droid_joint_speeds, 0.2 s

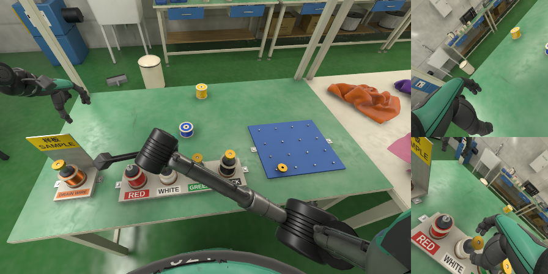R joints 25 5 -56 113 -7 -97 50, 383 75 118, 0 1 -100, 99 11 0, 45, tips 14 17 124, 24 76 125, 7 77 126, -10 41 62, -21 40 56. L joints 46 54 -36 84 65 -62 -2, 585 343 169, 1 0 -100, -96 29 -1, 74, tips 15 -2 125, 23 -91 125, 7 -91 125, -10 -40 66, -22 -39 59. Torso joints 338. Base. Head -8 49. Camera 95 -10 569, 62 -9 -78, -13 -99 1

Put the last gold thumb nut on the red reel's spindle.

[0.03, 0.01, 0.05, 0.10, 0.04, -0.10, -0.05, 0.54, 0.000, 0.000, 0.000, -0.005, -0.003, 0.002, 0.000, 0.000, 0.000, 0.000, 0.000, 0.000, -0.001, 0.000, 0.006, 0.00, 0.00, 0.00, 0.00, 0.00, 0.00, 0.00, 0.23, 0.000, 0.000, 0.000, 0.000, 0.000, 0.000, 0.000, 0.000, 0.000, 0.000, 0.000, 0.000, 0.000, 0.000, 0.000, 0.000, 0.000, 0.000, 0.00, 0.00, 0.00]
